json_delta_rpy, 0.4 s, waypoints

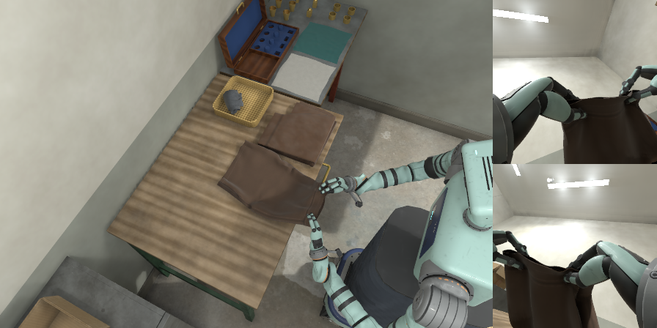R 426 -77 929, 68 73 -9, 15 -2 99, 0, tips 13 29 105, 18 41 105, 3 40 106. L 428 38 927, 64 -76 -9, -14 0 -99, 1, tips 13 -28 105, 18 -43 106, 5 -41 106. Base. Camera 364 543 2148, 27 -43 -86, -89 -45 -5

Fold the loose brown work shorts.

{"right": {"position": {"x": 2.9, "y": 1.9, "z": 19.1}, "rotation": {"roll": 1.1, "pitch": 11.7, "yaw": 2.9}, "thumb": {"thumb_x": 4.7, "thumb_y": 35.5, "thumb_z": -19.5}, "index": {"index_x": -4.6, "index_y": -23.5, "index_z": -13.9}, "middle": {"middle_x": 2.3, "middle_y": -11.7, "middle_z": -7.4}}, "left": {"position": {"x": 3.7, "y": 3.1, "z": 17.2}, "rotation": {"roll": -0.1, "pitch": 12.0, "yaw": -0.1}, "grip": 0.00, "thumb": {"thumb_x": 3.7, "thumb_y": -37.4, "thumb_z": -20.0}, "index": {"index_x": -3.9, "index_y": 23.5, "index_z": -13.0}, "middle": {"middle_x": -0.8, "middle_y": 12.0, "middle_z": -7.0}}}
